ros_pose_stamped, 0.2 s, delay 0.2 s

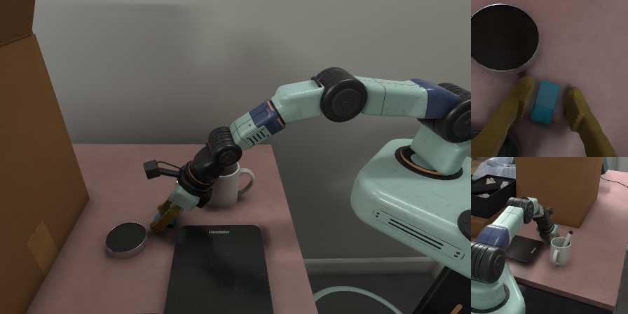R 427 378 19, 46 35 -82, 62 -79 0, 36. Camera 26 606 464, 55 -62 -55, -74 -68 3
pose: {position: {x: 0.4269, y: 0.3778, z: 0.0189}, orientation: {x: -0.901, y: -0.311, z: -0.287, w: 0.096}}
gripper: {position: 0.0362}

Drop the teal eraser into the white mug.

pose: {position: {x: 0.4268, y: 0.3778, z: 0.0177}, orientation: {x: -0.901, y: -0.311, z: -0.287, w: 0.096}}
gripper: {position: 0.0002}
